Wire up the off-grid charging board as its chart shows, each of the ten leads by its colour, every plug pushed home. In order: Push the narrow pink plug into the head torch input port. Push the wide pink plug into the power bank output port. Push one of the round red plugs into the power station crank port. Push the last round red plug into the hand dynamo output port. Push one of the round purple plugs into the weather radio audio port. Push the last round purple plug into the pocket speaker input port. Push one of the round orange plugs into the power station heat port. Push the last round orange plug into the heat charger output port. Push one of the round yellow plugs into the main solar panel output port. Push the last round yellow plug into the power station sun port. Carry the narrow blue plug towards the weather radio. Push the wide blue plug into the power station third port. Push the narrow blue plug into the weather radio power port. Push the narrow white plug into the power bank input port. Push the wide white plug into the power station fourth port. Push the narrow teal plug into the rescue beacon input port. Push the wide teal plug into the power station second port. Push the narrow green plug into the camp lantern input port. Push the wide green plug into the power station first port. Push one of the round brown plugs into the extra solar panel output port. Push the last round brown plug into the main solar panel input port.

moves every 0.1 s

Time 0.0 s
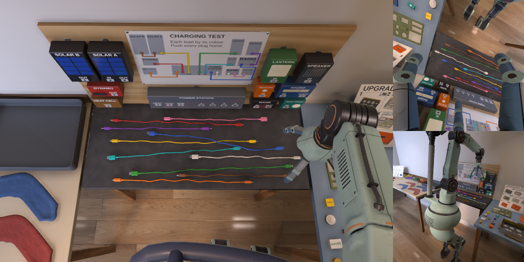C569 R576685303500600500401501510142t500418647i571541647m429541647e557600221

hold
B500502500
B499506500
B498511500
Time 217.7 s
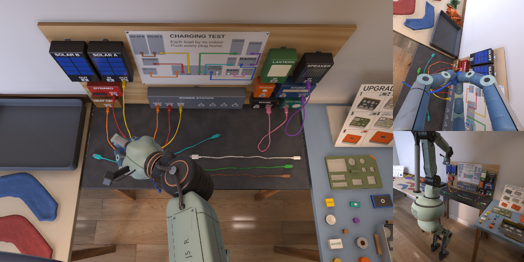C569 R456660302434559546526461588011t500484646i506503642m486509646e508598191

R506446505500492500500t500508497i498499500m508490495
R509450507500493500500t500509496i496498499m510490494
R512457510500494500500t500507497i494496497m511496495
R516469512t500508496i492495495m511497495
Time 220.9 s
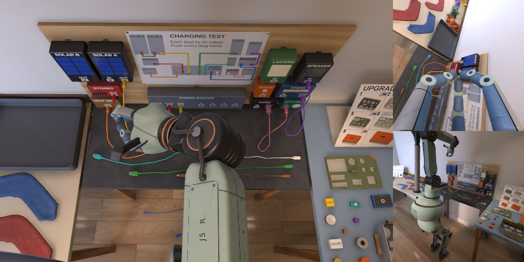C569 R463634308429559539516460590008t500488646i510506646m490506647e505598196

hold
hold
hold
hold
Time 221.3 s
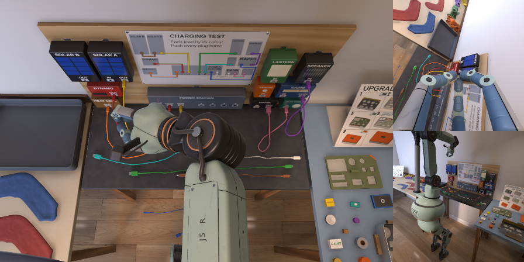C569 R463634308429559539516460590008t500488646i510506646m490506647e505598196

hold
hold
hold
hold
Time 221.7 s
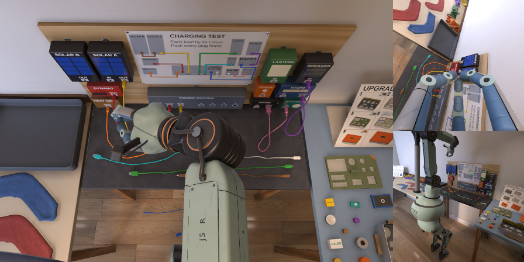C569 R463634308429559539516460590008t500488646i510506646m490506647e505598196

hold
hold
hold
hold
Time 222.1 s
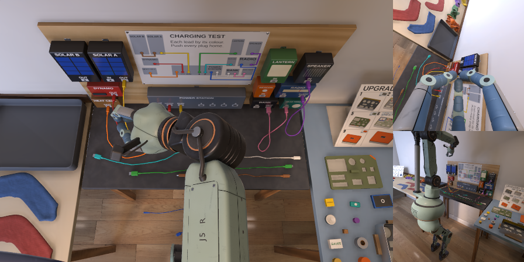C569 R463634308429559539516460590008t500488646i510506646m490506647e505598196

hold
hold
hold
hold
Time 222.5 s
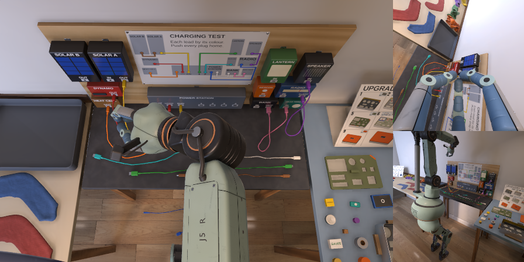C569 R463634308429559539516460590008t500488646i510506646m490506647e505598196

hold
hold
hold
hold
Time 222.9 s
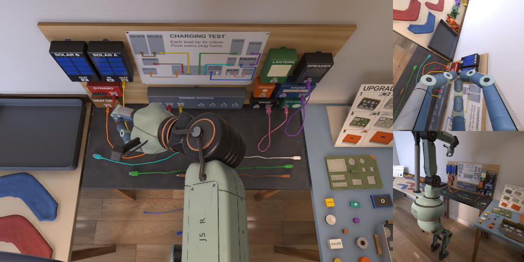C569 R463634308429559539516460590008t500488646i510506646m490506647e505598196

hold
hold
hold
hold
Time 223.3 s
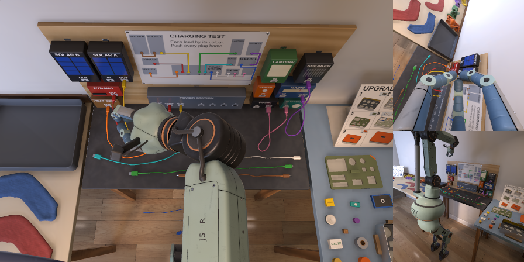C569 R463634308429559539516460590008t500488646i510506646m490506647e505598196

hold
hold
hold
hold
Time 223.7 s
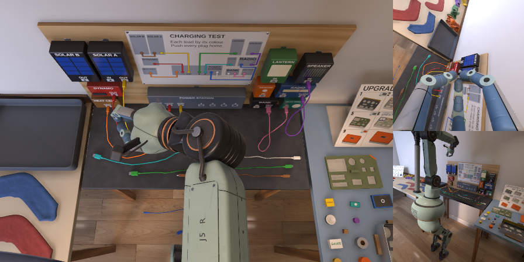C569 R463634308429559539516460590008t500488646i510506646m490506647e505598196

hold
hold
hold
hold
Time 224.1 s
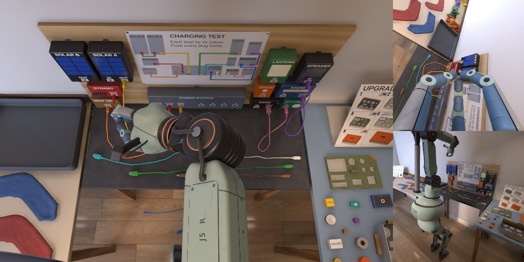C569 R463634308429559539516460590008t500488646i510506646m490506647e505598196

hold
hold
hold
hold
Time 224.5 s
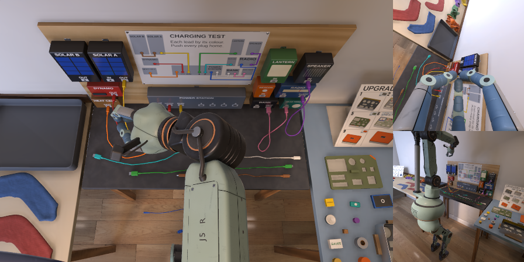C569 R463634308429559539516460590008t500488646i510506646m490506647e505598196

hold
hold
hold
hold
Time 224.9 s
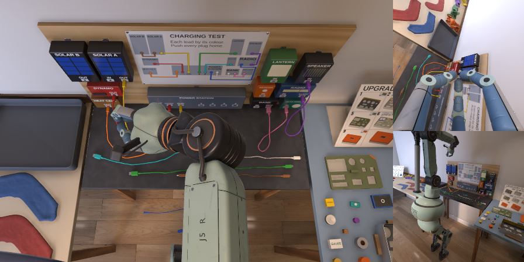C569 R463634308429559539516460590008t500488646i510506646m490506647e505598196

hold
hold
hold
hold
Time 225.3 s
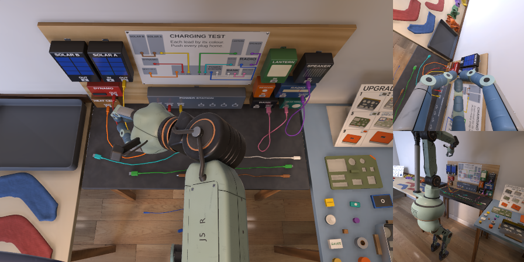C569 R463634308429559539516460590008t500488646i510506646m490506647e505598196

hold
hold
hold
hold
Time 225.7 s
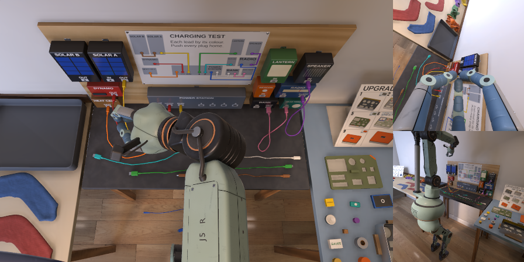C569 R463634308429559539516460590008t500488646i510506646m490506647e505598196

hold
hold
hold
hold
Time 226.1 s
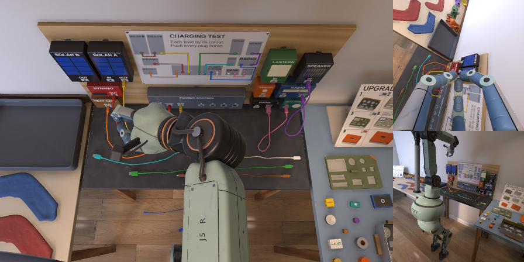C569 R463634308429559539516460590008t500488646i510506646m490506647e505598196

hold
hold
hold
hold
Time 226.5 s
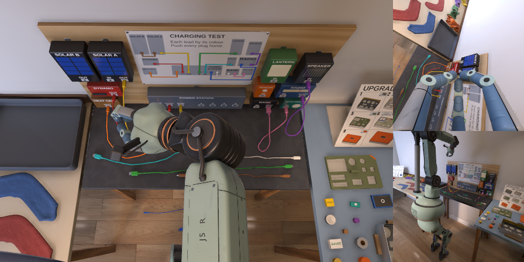C569 R463634308429559539516460590008t500488646i510506646m490506647e505598196

hold
hold
hold
hold
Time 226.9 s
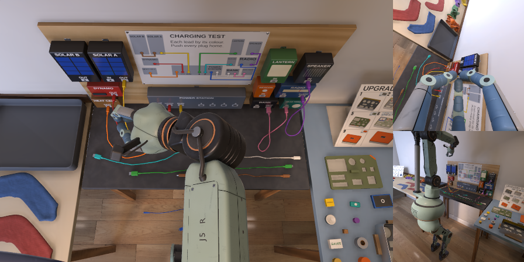C569 R463634308429559539516460590008t500488646i510506646m490506647e505598196

hold
hold
hold
hold
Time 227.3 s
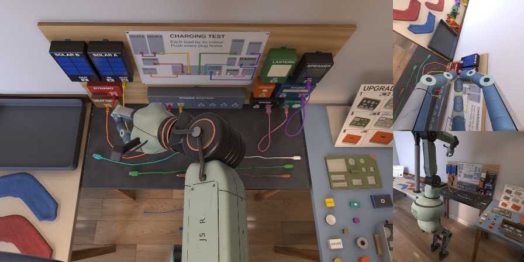C569 R463634308429559539516460590008t500488646i510506646m490506647e505598196

hold
hold
hold
hold
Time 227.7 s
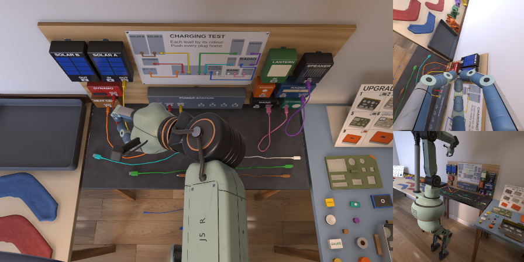C569 R463634308429559539516460590008t500488646i510506646m490506647e505598196

hold
hold
hold
hold
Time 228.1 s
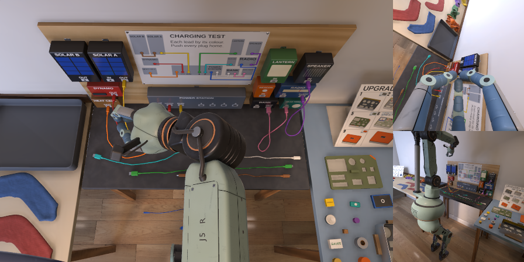C569 R463634308429559539516460590008t500488646i510506646m490506647e505598196

hold
hold
hold
hold
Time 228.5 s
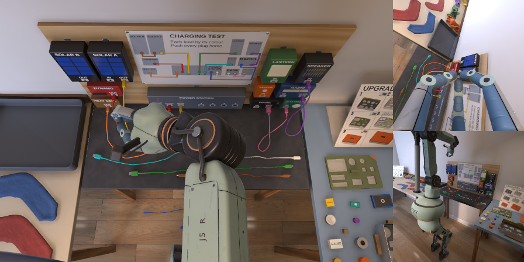C569 R463634308429559539516460590008t500488646i510506646m490506647e505598196

hold
hold
hold
hold
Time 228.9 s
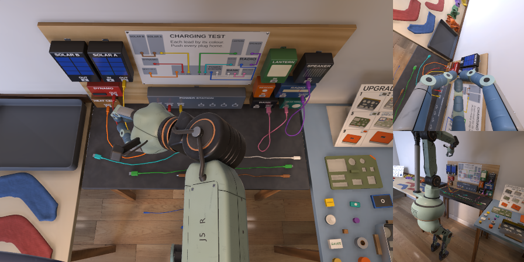C569 R463634308429559539516460590008t500488646i510506646m490506647e505598196

hold
hold
hold
hold
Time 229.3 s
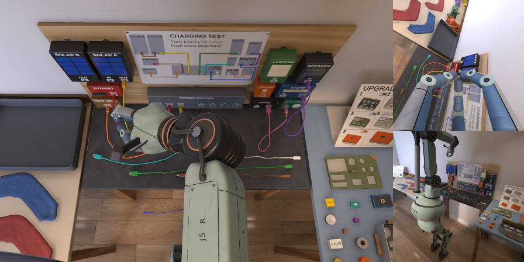C569 R463634308429559539516460590008t500488646i510506646m490506647e505598196

hold
hold
hold
hold
